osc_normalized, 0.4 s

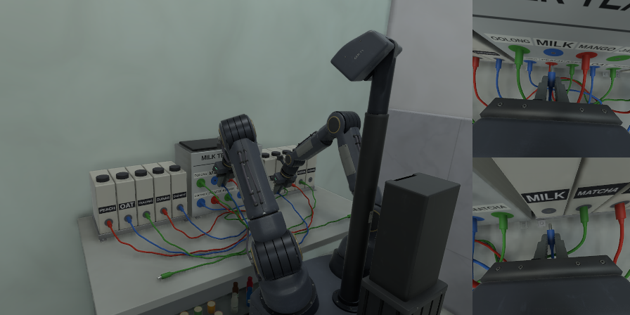R 605 -240 72, 50 0 -87, -1 -100 0, 14. L 605 67 166, 50 0 -87, 0 -100 -1, 14. Base. Camera -468 657 632, 82 -50 -27, -52 -86 3

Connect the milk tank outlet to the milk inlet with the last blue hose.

[0.166, -0.002, -0.003, 0.000, 0.000, 0.000, 0.99, 0.174, -0.003, -0.002, -0.003, 0.004, 0.001, 1.00, 0.000, 0.000, 0.000]
